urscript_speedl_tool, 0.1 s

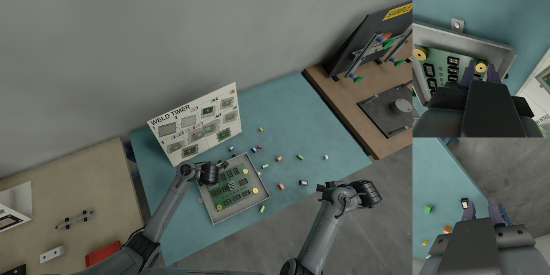R 513 778 27, 0 100 0, -4 0 -100, 32. L 10 821 93, 0 100 0, -44 0 90, 31. Base. Camera 1714, 0 93 36, 100 0 0

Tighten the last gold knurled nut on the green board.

speedl(in_tool([0.000, 0.000, 0.000, 0.00, 0.00, 0.00]), a=5) # right
rq_move(169) # right
speedl(in_tool([0.005, 0.005, -0.011, 0.00, -0.01, -1.64]), a=5) # left
rq_move(154) # left
set_base([0.000, 0.000, 0.00])
